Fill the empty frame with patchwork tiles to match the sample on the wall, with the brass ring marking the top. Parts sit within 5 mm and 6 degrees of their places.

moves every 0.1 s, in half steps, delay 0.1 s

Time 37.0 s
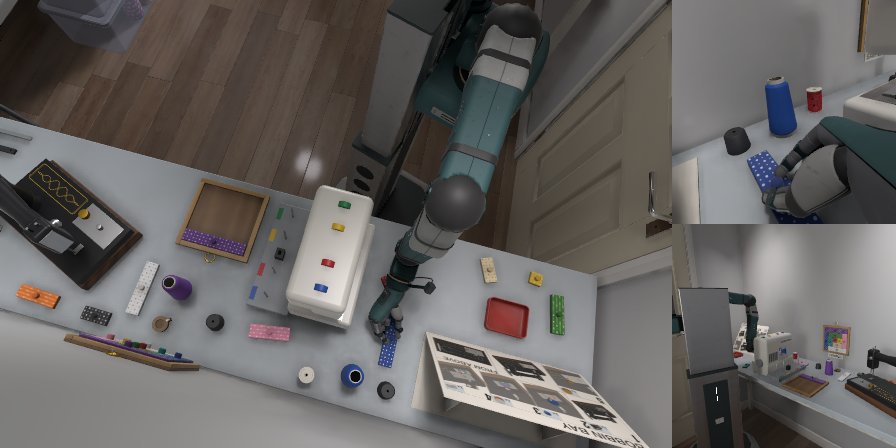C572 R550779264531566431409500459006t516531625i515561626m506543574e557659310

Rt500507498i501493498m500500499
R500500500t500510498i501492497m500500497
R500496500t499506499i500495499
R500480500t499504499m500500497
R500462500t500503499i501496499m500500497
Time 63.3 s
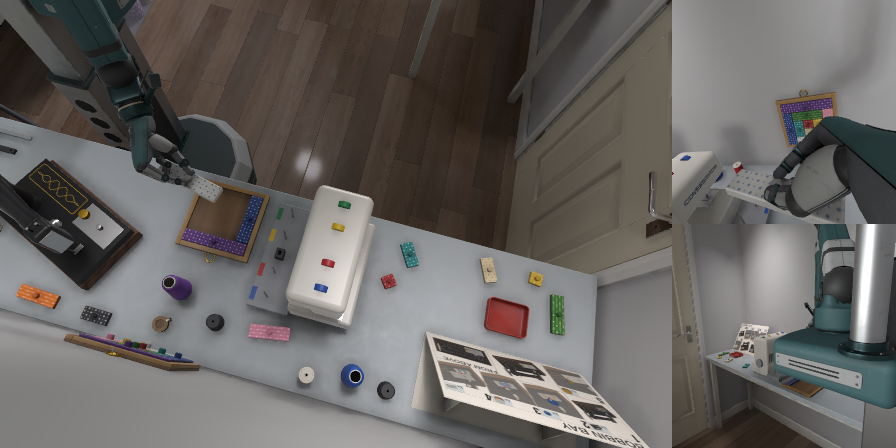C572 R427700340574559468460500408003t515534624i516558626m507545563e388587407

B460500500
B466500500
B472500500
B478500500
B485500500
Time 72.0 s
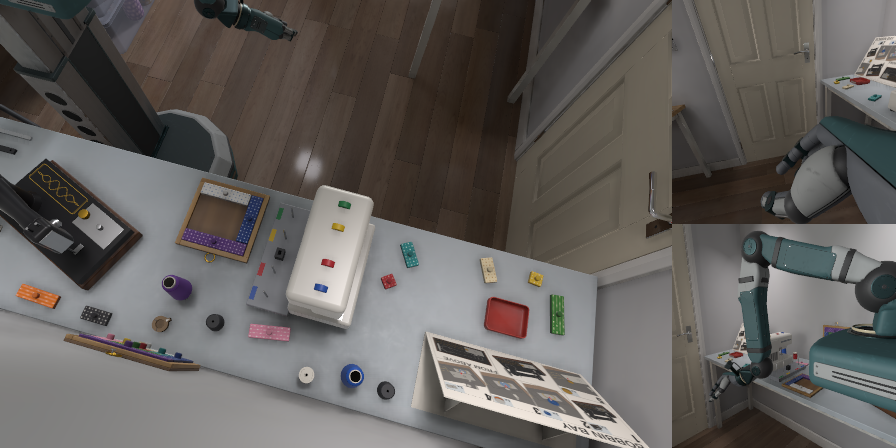C572 R478742479550566556575500433014t515527624i515567626m506544574e427622467

B507500475
B510500462
R502502498 B514499451
R500500498 B516499441
B519499434
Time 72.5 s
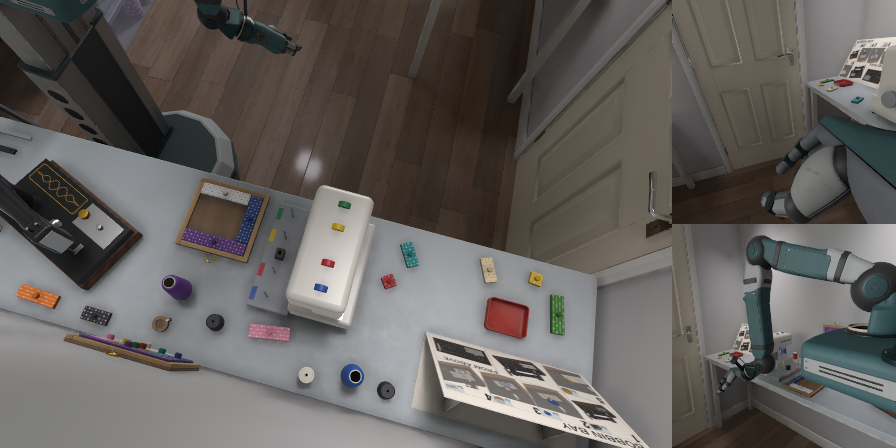C572 R483742459557566549566500425014t515527624i515567626m506544574e432622451

R500500498 B520499428
R500500498 B522498422
B522498421
B522498422
B521498427
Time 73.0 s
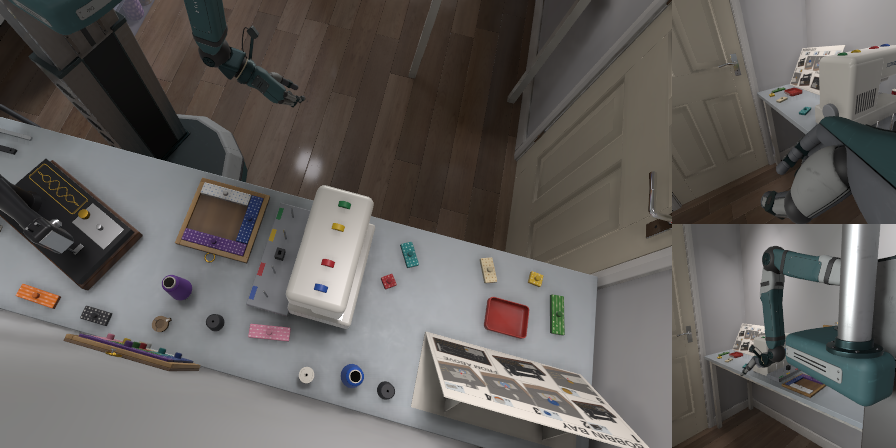C572 R486742414568566532543500410014t515527624i515567626m506544574e434622420

B520499431
B517499439
B514499447
B512499458
B509499470
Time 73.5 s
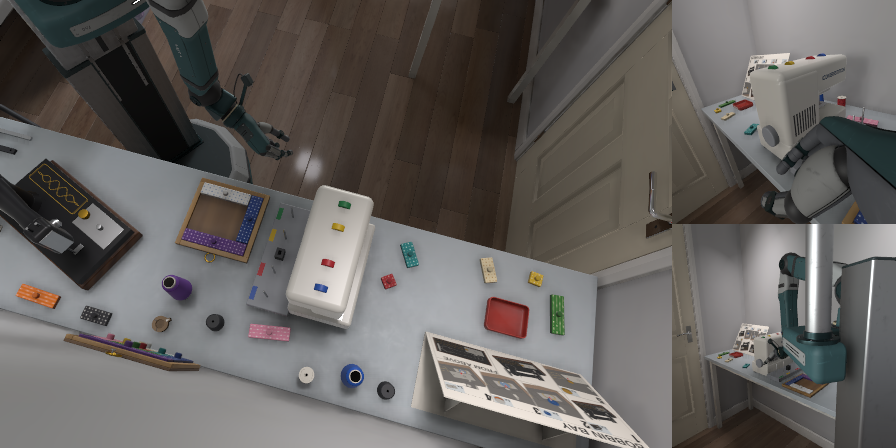C572 R479742377573566516521500402014t515527624i515567626m506544574e430622397

R500500502 B505500483
B502500492
R501498504 B502500490
B505500479
R499502496 B509499465
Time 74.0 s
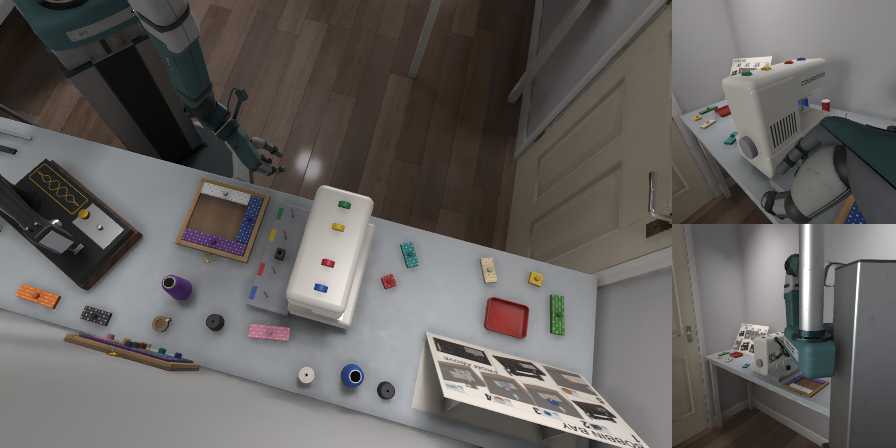C572 R475742369574566511515500401014t515527624i515567626m506544574e428622391

B513499454
B515499445
R500498500 B517499437
B519498429
R498500498 B520498424
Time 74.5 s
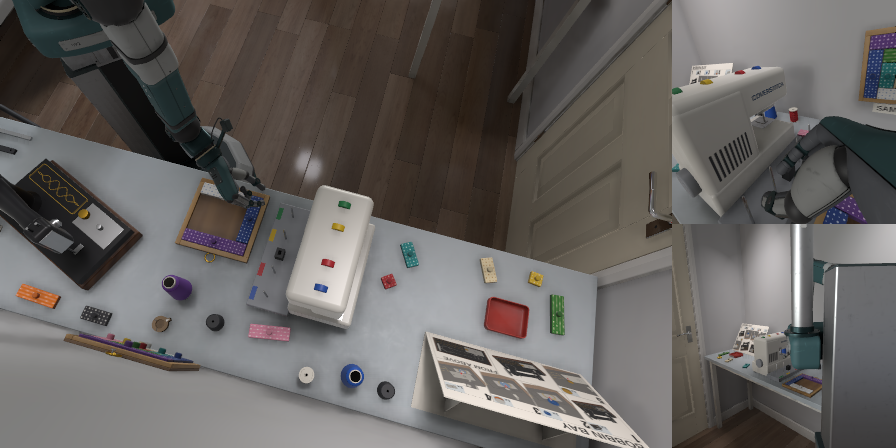C572 R461742340575566496496500400014t515527624i515567626m506544574e417622369

B521498423
B521498422
B521498423
R500500498 B520498427
B518498433
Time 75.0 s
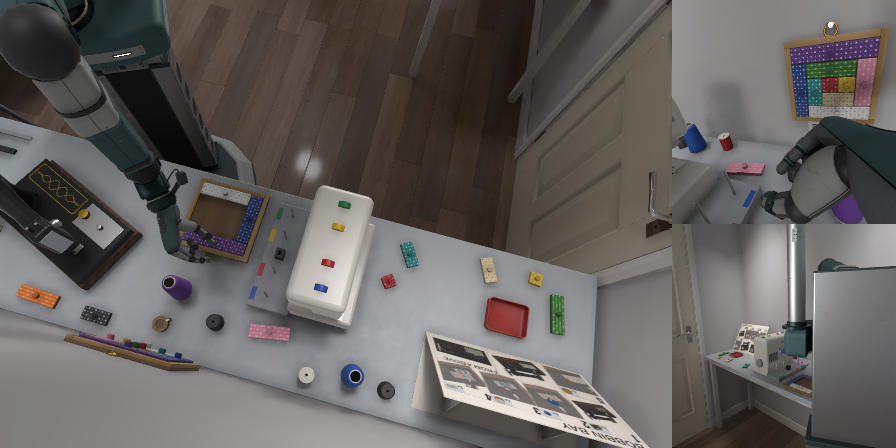C572 R430742305571566475467500405014t515527624i515567626m506544574e397622345

B516499439
B514499447
B511499457
R500500502 B508499468
B505499481
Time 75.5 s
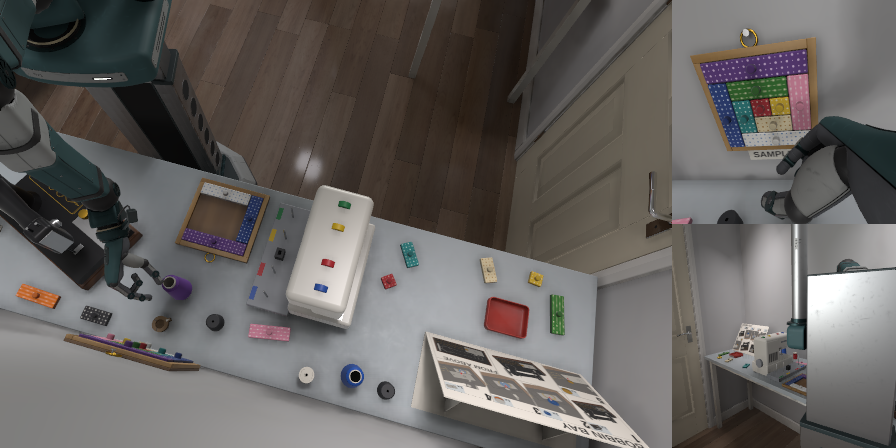C572 R404742286565566462450500414014t515527624i515567626m506544574e381622334

hold
R502498502
hold
R500500500
hold
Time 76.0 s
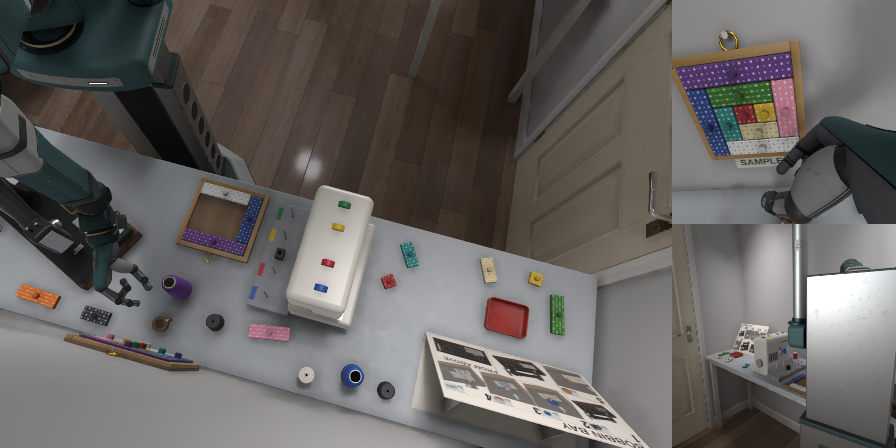C572 R401742285564566461448500415014t515527624i515567626m506544574e380622333

hold
hold
R516500498500496500500 B500500500
R534504494500494500500
R552516492500490500500
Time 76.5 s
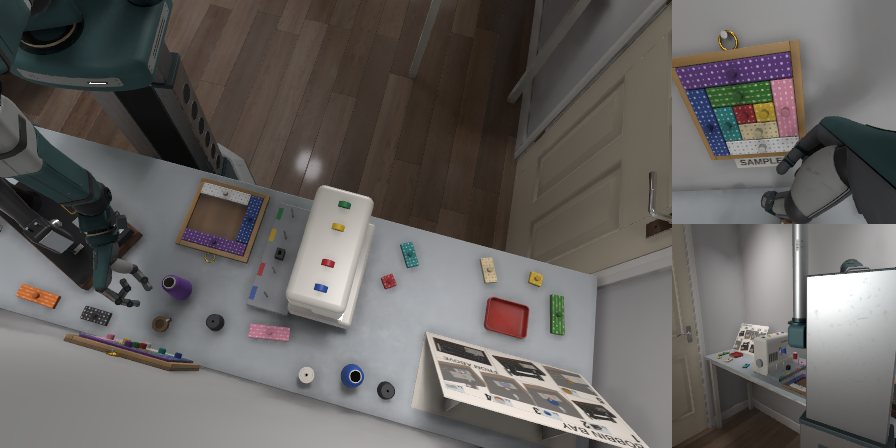C572 R403742285565566462449500414014t515527624i515567626m506544574e382622333

R565528489500488500500
R579538486500486500500
R588542482500484500500
R594540479500484500500
R597536476500484500500
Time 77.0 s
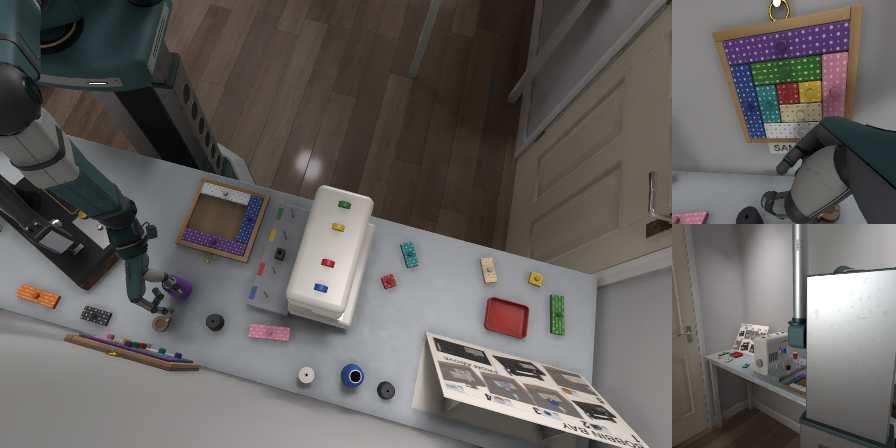C572 R423751281569566470461500408014t515527624i515567626m506544574e393633334

R596530470500486500500
R594528464500486500500
R594528460500488500500
R589532457500490500500
R581536457500492500500
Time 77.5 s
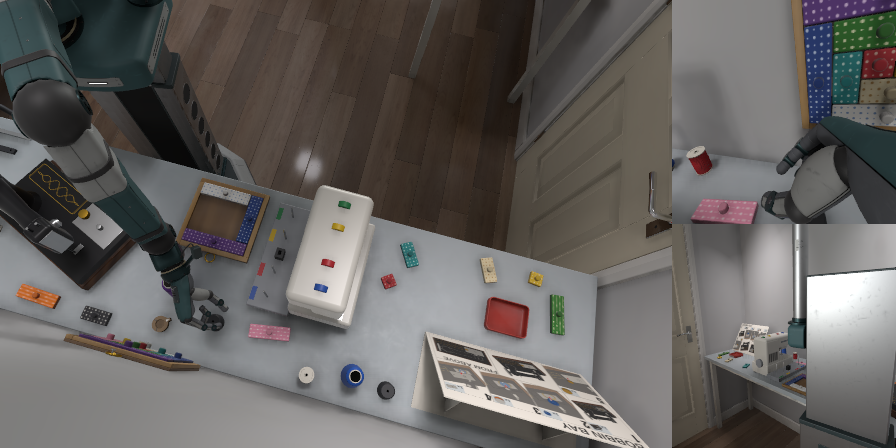C572 R448760272572566479472500404014t515527624i515567626m506544574e403646337

R570538457500494500500
R561536464500494500500
R550532468500496500500
R539528473
R528524477500498500500
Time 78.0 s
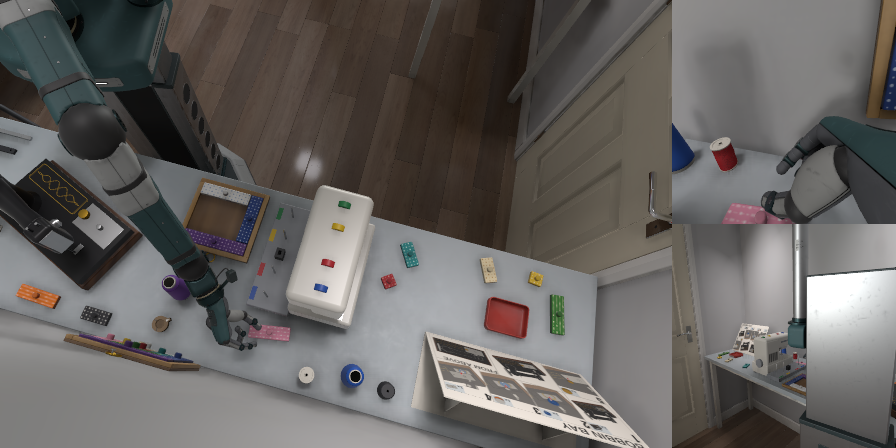C572 R466769263573566484478500402014t515527624i515567626m506544574e407664340

R513514487
hold
hold
hold
hold
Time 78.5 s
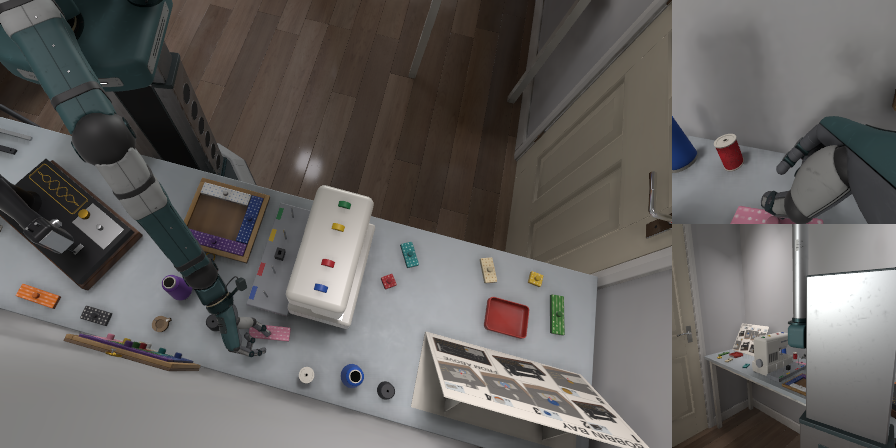C572 R468772261573566484479500402014t515527624i515567626m506544574e406667340

R500500498
hold
R498500498
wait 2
R500500500
R502502510
R506506527500496500500
R508514535
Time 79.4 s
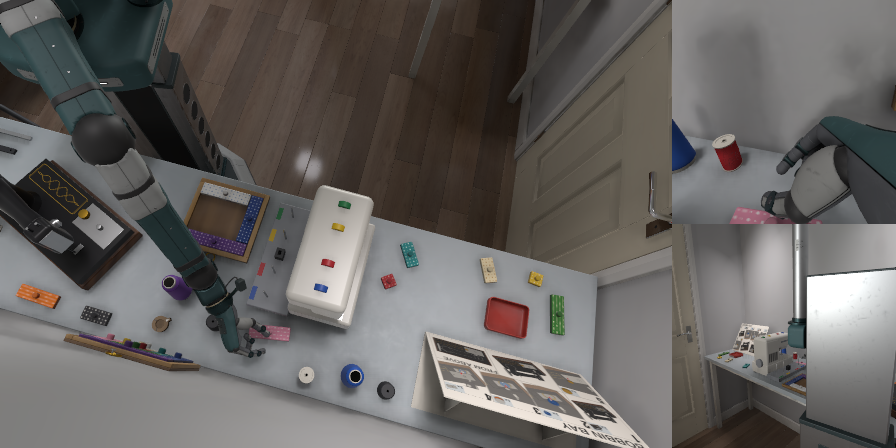C572 R468772262573566485479500402014t515527624i515567626m506544574e407667341

R507526529500496500500
R504532520
R502530510
R501520504
R500508500
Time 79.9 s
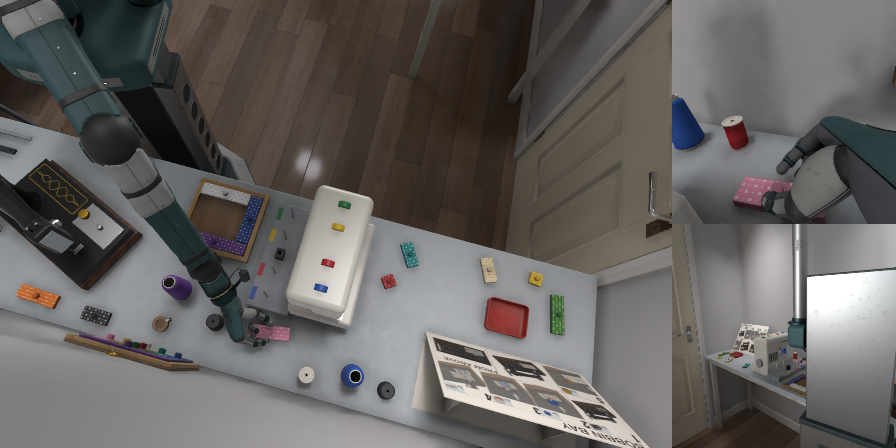C572 R470779267573566486481500402014t515527624i515567626m506544574e408672343

hold
hold
hold
Rt500505500i500494500
hold
Ri500493500
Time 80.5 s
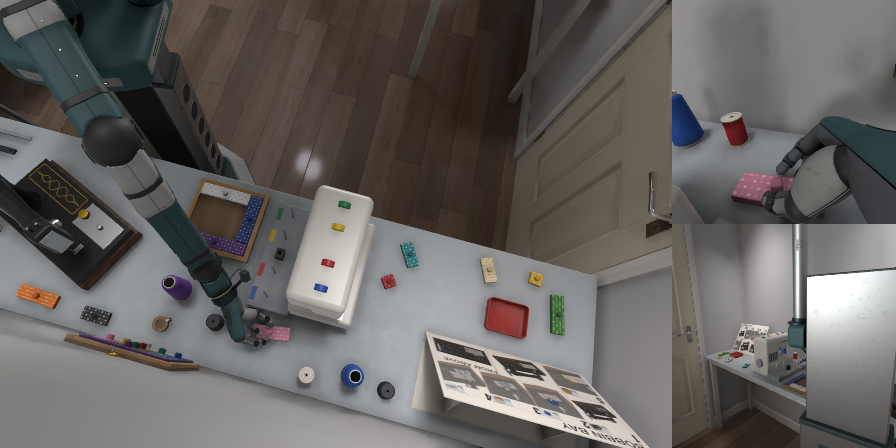C572 R470779267573566486481500402009t515530624i515563626m506544574e408673343

Rt500504500i501493499
Rt501500500i500497499
Rt500505499i501494498m500500499
Rt500504499m500500497
hold
Rm500500497
